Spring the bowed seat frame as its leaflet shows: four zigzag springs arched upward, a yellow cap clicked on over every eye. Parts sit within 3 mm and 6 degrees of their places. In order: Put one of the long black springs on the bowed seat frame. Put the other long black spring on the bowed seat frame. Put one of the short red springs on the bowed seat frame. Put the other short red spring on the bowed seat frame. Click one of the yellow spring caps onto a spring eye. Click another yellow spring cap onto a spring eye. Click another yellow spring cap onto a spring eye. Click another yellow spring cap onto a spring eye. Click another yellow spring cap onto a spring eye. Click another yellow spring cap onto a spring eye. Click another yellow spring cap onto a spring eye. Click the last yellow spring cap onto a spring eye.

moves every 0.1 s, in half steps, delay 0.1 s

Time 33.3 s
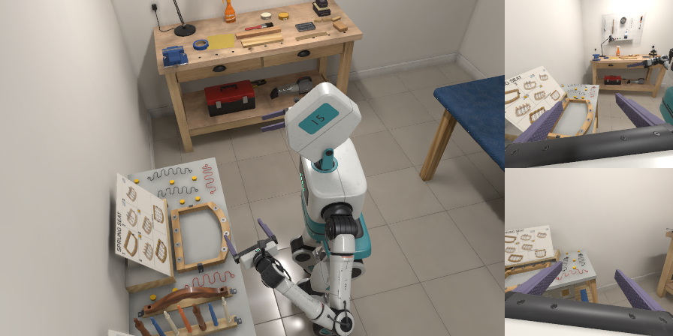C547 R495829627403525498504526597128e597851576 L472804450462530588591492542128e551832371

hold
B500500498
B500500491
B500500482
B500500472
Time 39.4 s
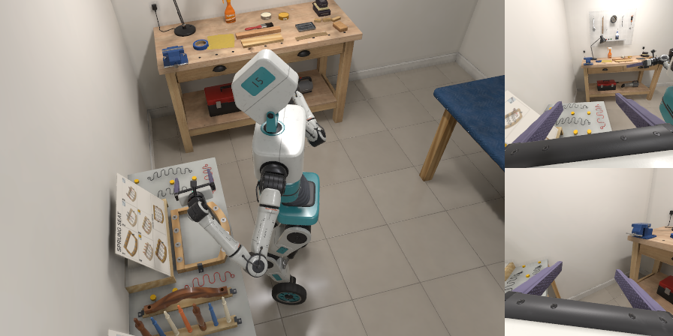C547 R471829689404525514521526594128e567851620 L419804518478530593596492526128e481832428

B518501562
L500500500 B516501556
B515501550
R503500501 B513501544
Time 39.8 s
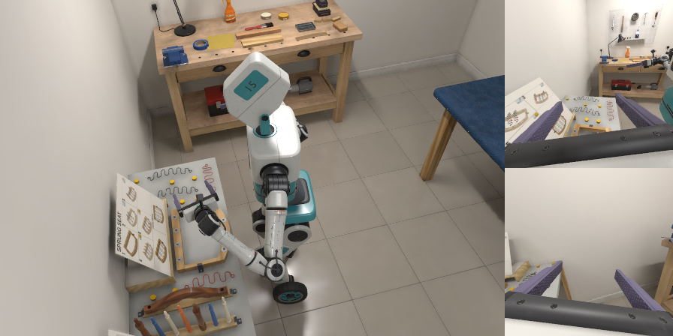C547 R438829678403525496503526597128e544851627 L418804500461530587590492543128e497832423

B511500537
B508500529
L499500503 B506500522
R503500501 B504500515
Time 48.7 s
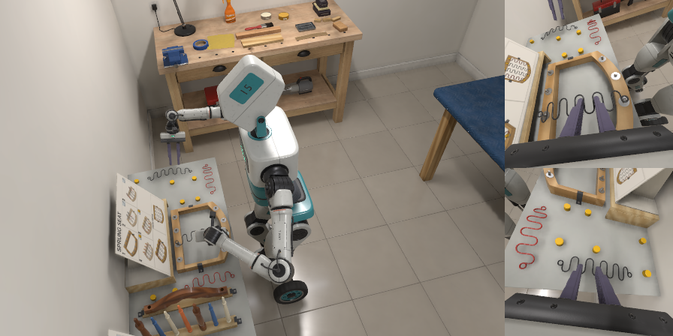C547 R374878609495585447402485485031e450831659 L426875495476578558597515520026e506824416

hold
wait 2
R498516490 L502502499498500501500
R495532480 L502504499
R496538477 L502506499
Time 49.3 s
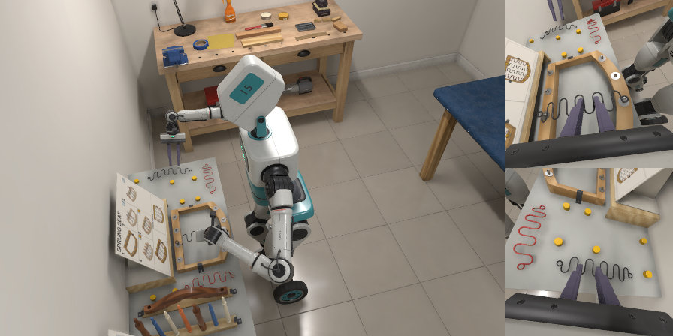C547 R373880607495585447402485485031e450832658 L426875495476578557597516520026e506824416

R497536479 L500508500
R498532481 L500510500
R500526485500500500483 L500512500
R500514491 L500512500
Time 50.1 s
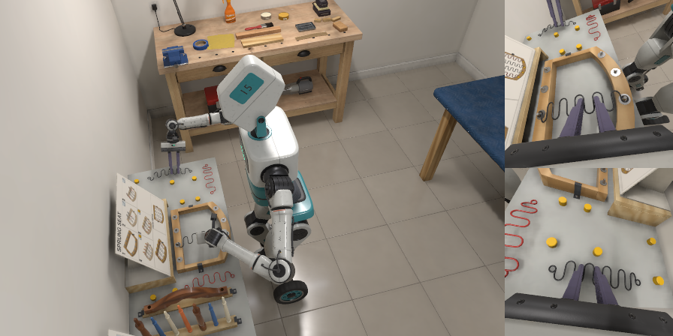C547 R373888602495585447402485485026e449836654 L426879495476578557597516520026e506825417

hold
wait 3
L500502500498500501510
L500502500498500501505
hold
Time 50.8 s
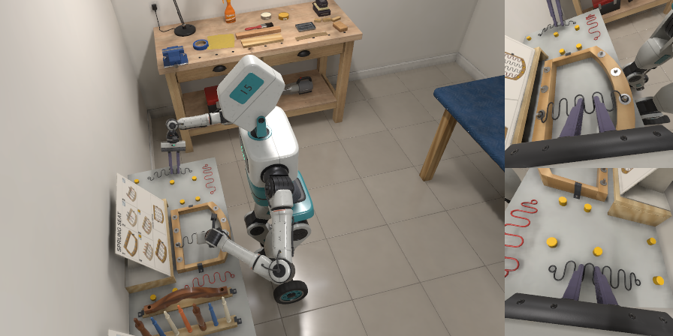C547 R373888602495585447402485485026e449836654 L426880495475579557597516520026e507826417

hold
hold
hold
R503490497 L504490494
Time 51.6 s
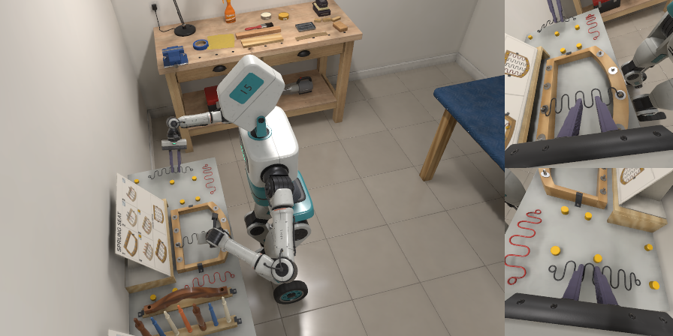C547 R377882598495585447402485485026e450835656 L428875489475581554597516520031e509820414

R573472428 L514490454472496495500
R574474425 L513502457466494493500
R575476422497498499500 L513506457464494494500
R572478421 L513504457464494494500
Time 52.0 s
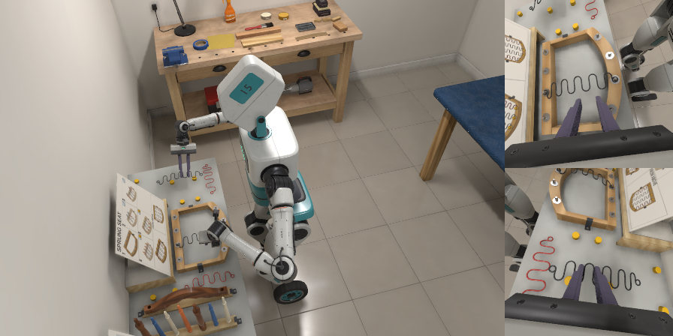C547 R393876582495585448402485484026e456837658 L431873479477591534596517520035e508815412

R569478420499496498500e498524477 L513502457466494493500
R565480416 L512502455466492493500
R558482410500498500500 L512502455466492493500
R552486406 L513502457466494493500
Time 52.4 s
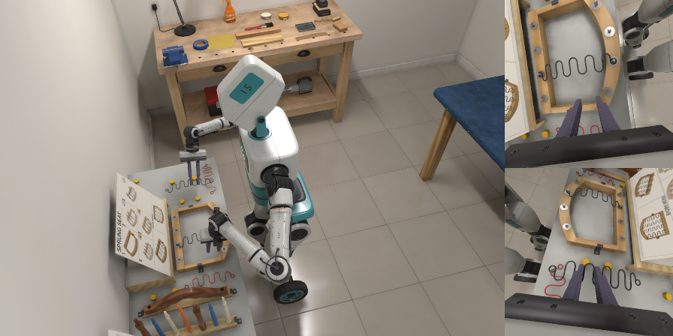C547 R408871564497585448403486483026e455841653 L434873469480598508596518521035e503817413

R547488404498498501500 L513500457464494494500
R538492399e467534418 L513498457464494494500
R530496396499498498500e467532407 L513498457466494493500
R525498394499498498500e468524405 L512502455466494493500e468504508
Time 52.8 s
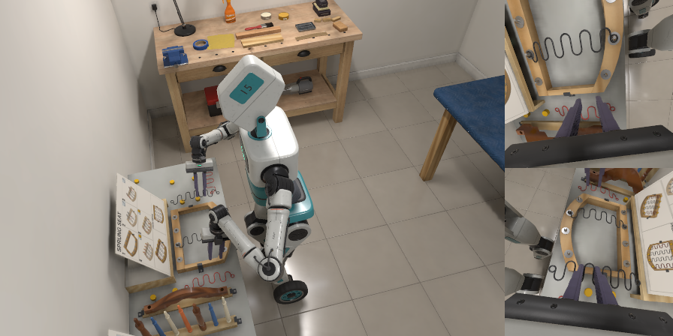C547 R417869542497585447403485482026e448848639 L437873460484597481596520521035e496821416

R520500394498498501500e473516407 L512504455466494493500e469494503
R518504400498498501500e480512412 L510510460473494495500e478490501
R515510407e488508420 L505520467483496497500e492488497
R511520427e498508442 L501522478491498500500e500488496
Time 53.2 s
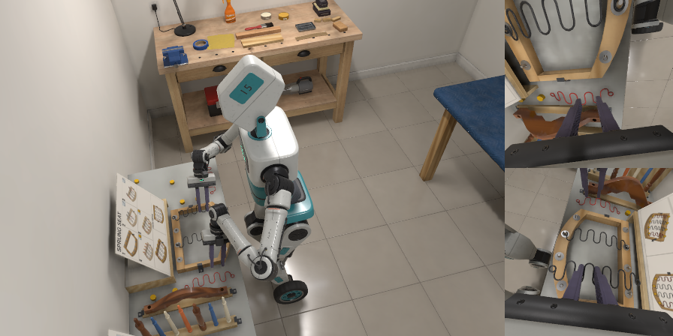C547 R421870519498585447403486480026e442852618 L439875451489591460596521520035e490821417

R506528455
R504526480498498501500
R502514495
hold
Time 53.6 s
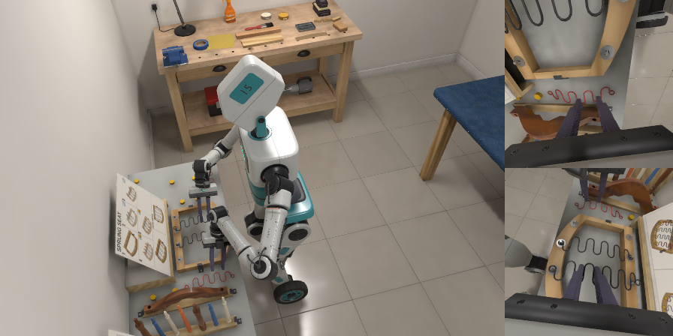C547 R422875510499585447403485479026e442853609 L439877449489590458596521520035e490819416

hold
hold
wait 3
R501502502 L499518492e503492497
R503504501501502502500 L494534483499502498500e506486493
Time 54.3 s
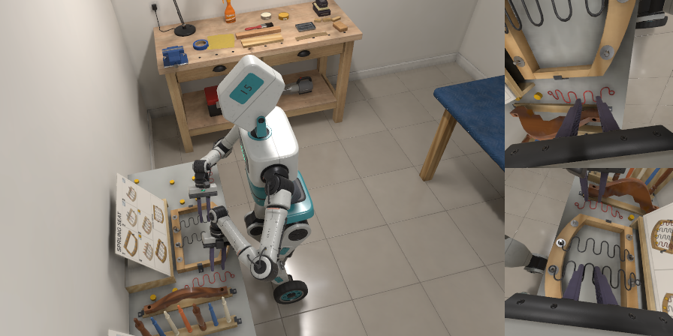C547 R422875510499585447403485479026e442853610 L439877449489590458596521520035e490819416

R503506501 L494538481e506490495
R502506499 L494534483
R500510500 L498532486
R500512500 L497526488500500500481
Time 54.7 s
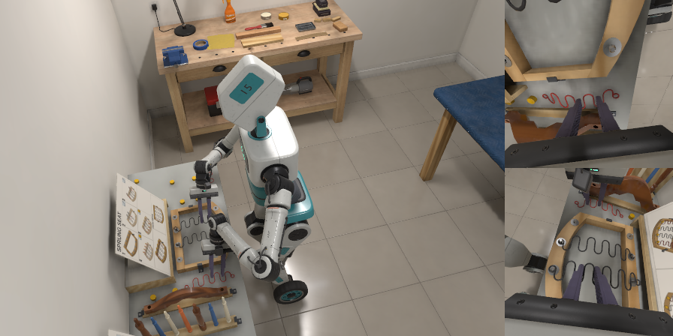C547 R423876511497585447403485480026e443854610 L438885445490590458596520519035e492817415

R500512500 L499514492
R498512501
R498512501
R500510500500500500500 L500502500
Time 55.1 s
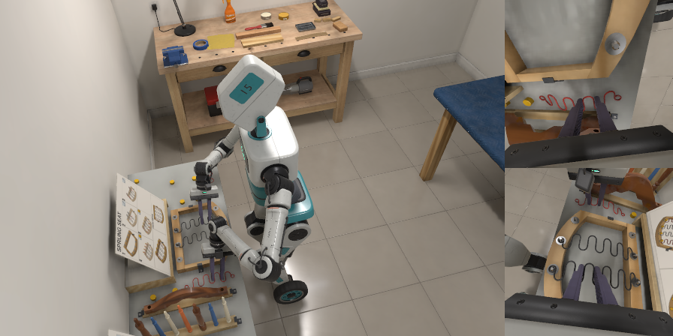C547 R423879510498585447403485480026e444854611 L438888443490590458596520519028e493818415

hold
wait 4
R500500500500500500510
R500500500500500500505
hold
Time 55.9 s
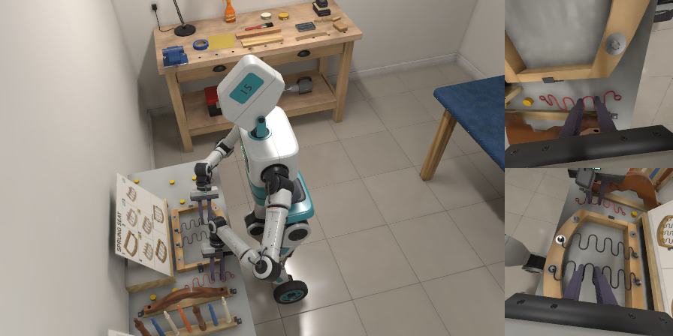C547 R423880511498585447403485480026e444854611 L438888443490590458596520519028e493818415

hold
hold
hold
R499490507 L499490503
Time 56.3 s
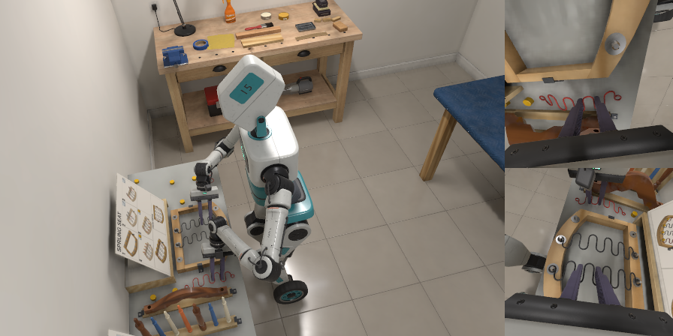C547 R423880511498585447403485480031e444854611 L438888443490590458596520519028e493818415

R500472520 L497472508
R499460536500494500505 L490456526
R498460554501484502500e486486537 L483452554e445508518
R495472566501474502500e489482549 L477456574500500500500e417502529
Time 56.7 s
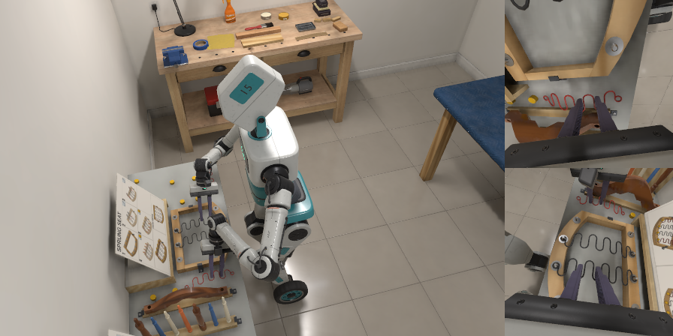C547 R423875515498585447404485478031e443853614 L437883446489590458596520519030e490818416

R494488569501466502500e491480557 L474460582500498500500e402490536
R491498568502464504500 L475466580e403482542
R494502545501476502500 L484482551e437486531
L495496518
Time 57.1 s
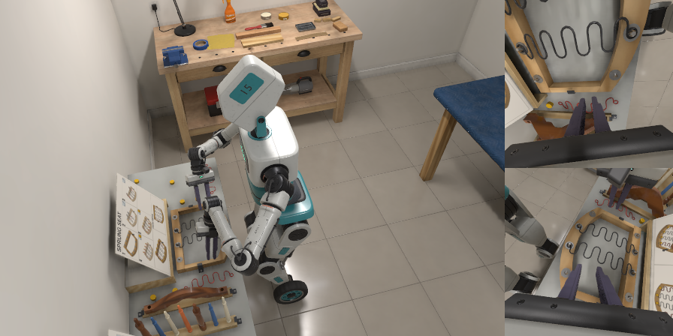C547 R421871530508585448412482457036e441849626 L431874463489590458596521520016e471816423

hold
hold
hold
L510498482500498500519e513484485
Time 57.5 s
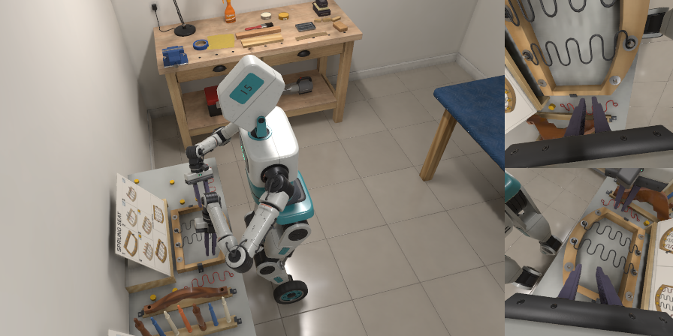C547 R421871531510585448413482453036e441848628 L431873465490590458596521520016e468815425

L520498462500496500500e528464470
L531502442500494500500e548450456
L534508434500494500500e563458456
L524516445500494500500
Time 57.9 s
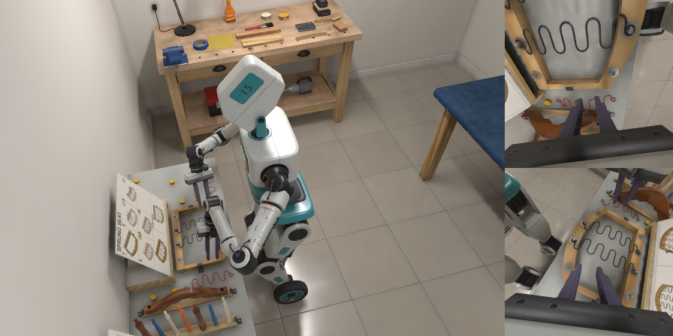C547 R421871531510585449413483454036e441848627 L435873458491590457595521523035e474809419

L511522466
L504516485
L500506496
hold
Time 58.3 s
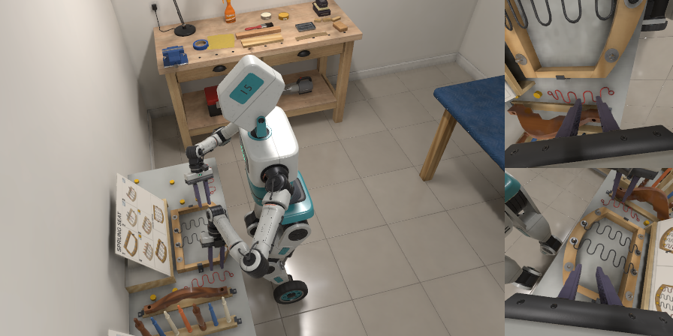C547 R421871531510585448413482454036e441848627 L438877450492590457595521525035e482806415

hold
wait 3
R498500516500490500500 L496516491
R496500535501480502500 L494532483500502500500
R492500554500472504500 L495538480
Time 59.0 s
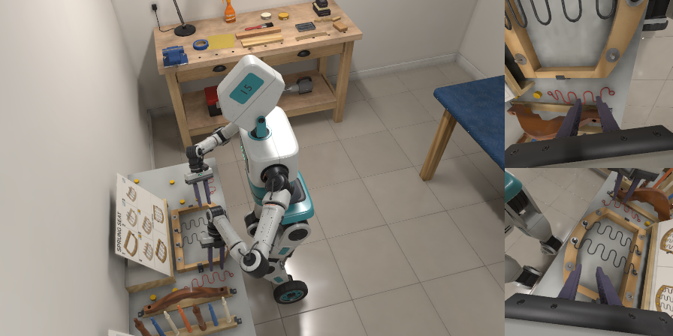C547 R421871533512585449415483451036e441847628 L438878449492590457594521525035e483807415

R490500566500466504500 L496536482
R491502572502464504500 L496532486
R491502572502462504500 L497526488500500500481
R489502573502462504500e501478530 L499514494
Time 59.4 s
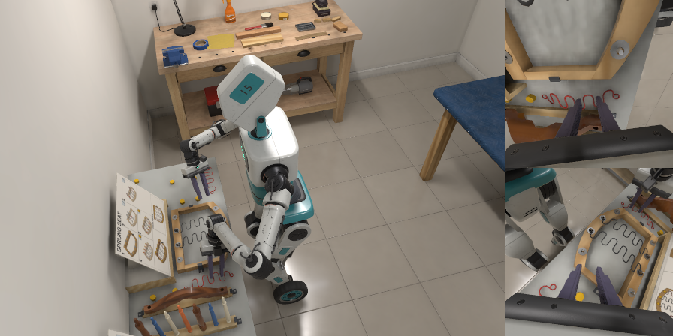C547 R419871546521586453429480432036e440842638 L437886445492590457595521525035e485808414

R489502573502462504500 L499504498
R491502572502462504500
R489502573502462504500e491458537
R489502573502462504500e489452538
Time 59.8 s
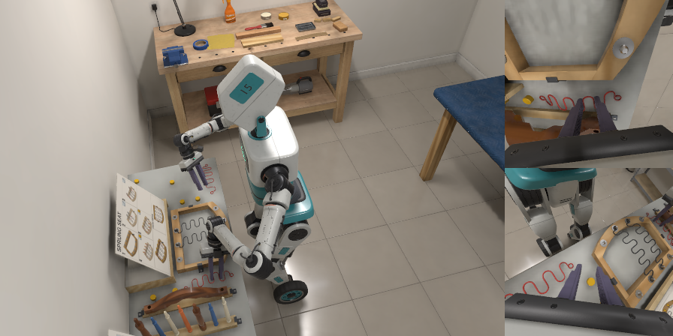C547 R417872562531587461452478415036e440837645 L436888444492590457595520525028e485809414

R487500574502462504500e490452535
R489502573502462504500e492456530
R487502574502462504500e494454529 L500498500
R487502574502462504500e495452527 L498482505
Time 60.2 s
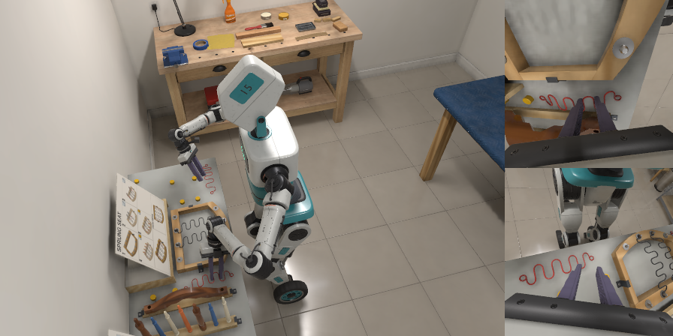C547 R415872579538588472479478405036e438827653 L436888444492590457595520525028e485809414

R487502574502462504500e497458523 L495462513
R489504573502464504500e502470519 L489454538500502500500
R491510568502466504500e504472518 L481452564500504500500
R500520548502474504500e507482515 L478456578500504500500
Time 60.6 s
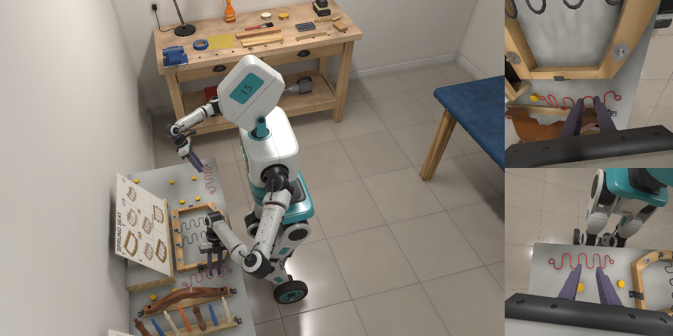C547 R412873595542589483507478403036e438818658 L435881448491590458595521524028e482808415

R506526528501484502500e509496509 L476462583500504500500e414490543
R508518512 L477472581e410472548
R502506504 L479480571500502500500e422468546
L487500548e448472535
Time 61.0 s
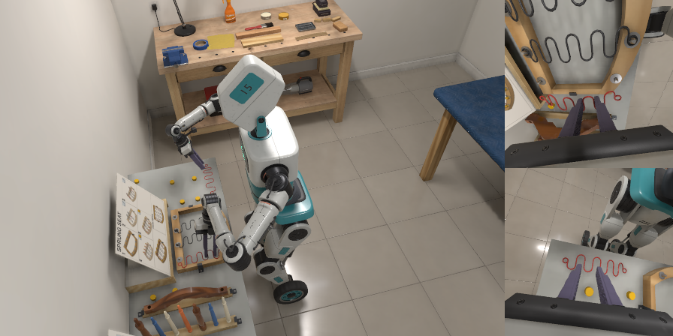C547 R413877602543590489521479405036e440816660 L430873466490590458595521521028e464806424

R499500498 L492518526e471482522
L496516511e487490510
Le498498501
L501500502500502500500
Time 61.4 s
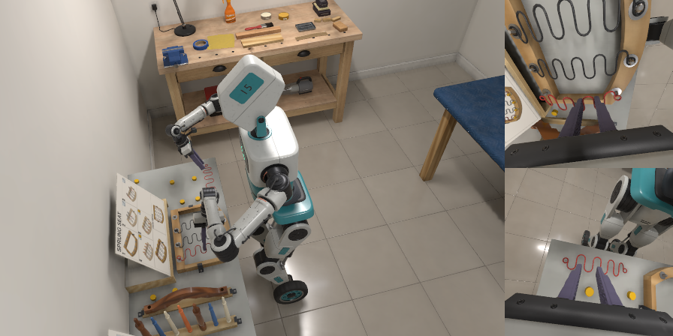C547 R413877602542590489521479405036e439816660 L428875473490590458596521521028e456802430

hold
hold
hold
hold
R508516499501500502500 L499502498502500499500
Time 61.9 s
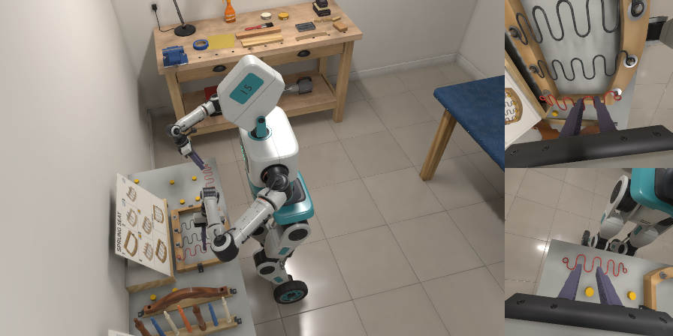C547 R413877602542590489521479405036e439816660 L428875473489590458596521520028e456802430

R516534497501502502500 L497504497e501490497
R518538496 L497506499e496482500
R518536496 L500508500e496484500
R516532497 L500510500
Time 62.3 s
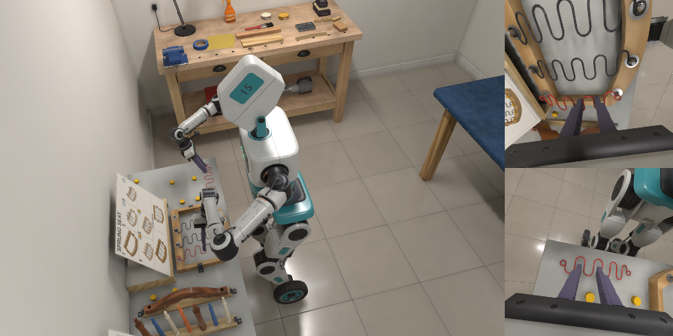C547 R416883601542590489520479404036e441817661 L428876473490590458596520520028e456800430

R513526499500500500480 L500512500
R505516498 L501512502
R502506499 L500512500
L500510500
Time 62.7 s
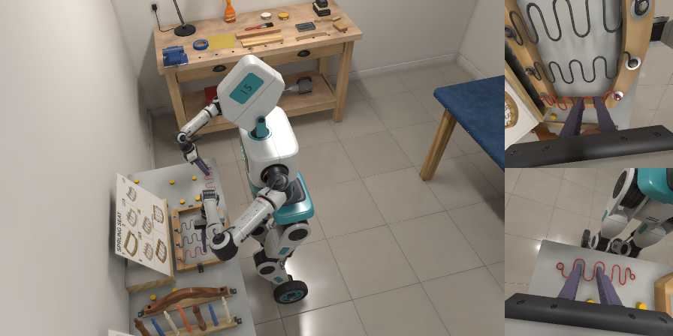C547 R418888601542590489520479404036e443819661 L428878473490590459596520520028e455800430

L500508500
L500506500
hold
L500502500502500499500
hold
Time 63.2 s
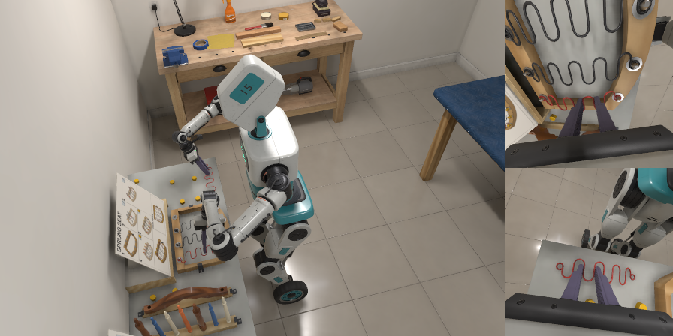C547 R418888601542590489520479404028e443819661 L428880473490590458596520520028e455801431

hold
L500502500500500500510
L500502500500500500507
hold
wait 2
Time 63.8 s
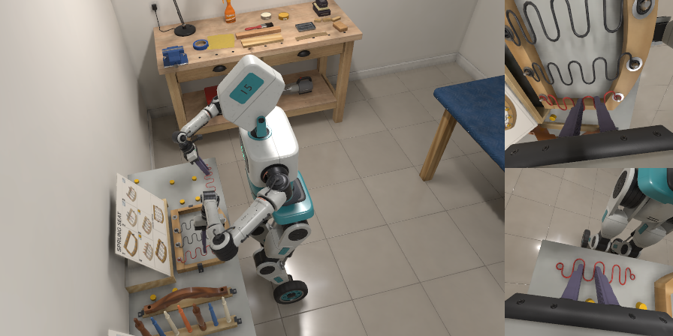C547 R418888601542590489520479404028e443819661 L428880473489590459596520520028e455801431

hold
R500488496500502500500 L502488505
R500468491500506500500 L504468514
R501458478500514500500 L494456505505496502500
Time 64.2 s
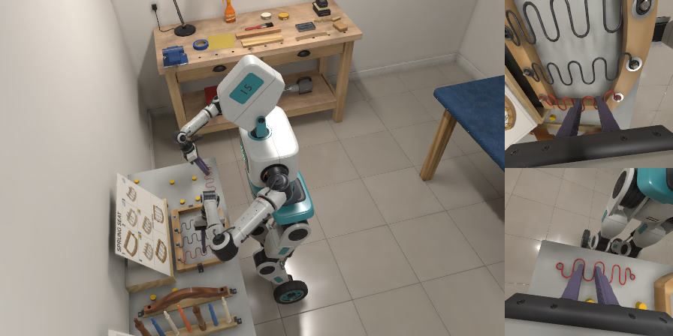C547 R418887601542590489520479404028e442819661 L428879473489590459596520520035e455801431

R502462460500526500500 L475456478515490504497
R500468447499534498500 L457468449522486505500
R500474443499536498500 L444482429525484506500
R500478443500536500500 L438492421526482508500
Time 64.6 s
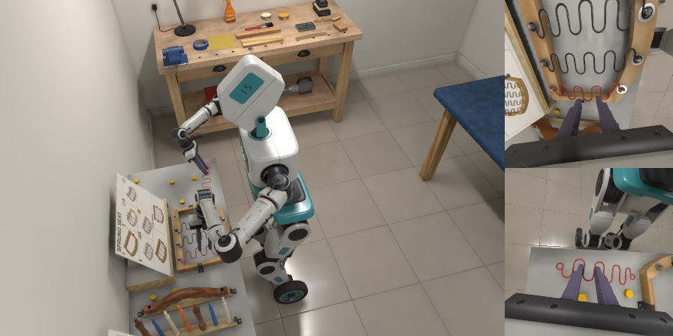C547 R418880595539590484506480402028e442817661 L425871471490593465594520526035e462796424

R499478445498536501500 L439494418526482508500
R499478445497536499500 L439494418526482510500
R499480445497536499500 L437494419526482510500
R499484444500536500500 L433498421526482510500
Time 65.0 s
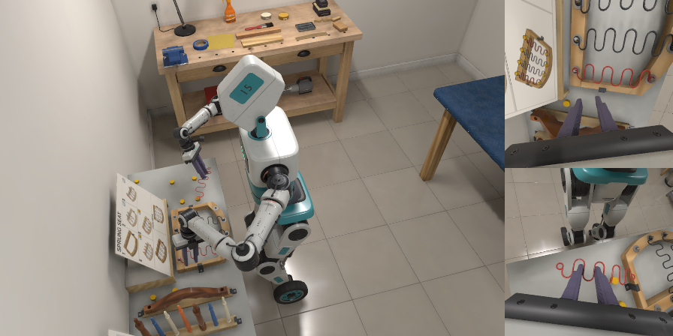C547 R418875582534590474479480404028e441818660 L411869454489598483589518543032e476794415

R499484444500536500500 L430502424528482509500
R499486444498536501500 L428508427528482509500
R499488444498536501500 L423514432528480509500
R498490446499536498500 L420524444528480509500
